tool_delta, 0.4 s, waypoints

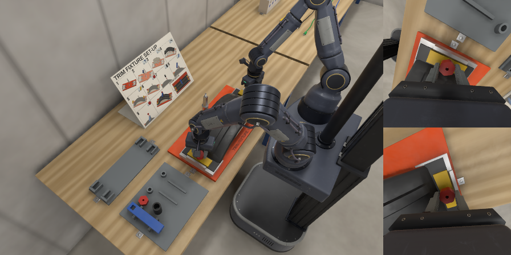R 291 976 948, 1 100 0, 77 -1 64, 38. L 28 975 580, 0 100 0, -97 0 25, 38. Base. Camera 1046, -1 80 60, 100 1 0

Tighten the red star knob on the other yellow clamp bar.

R499499500500499602463 L501501501500500603463 B500500500
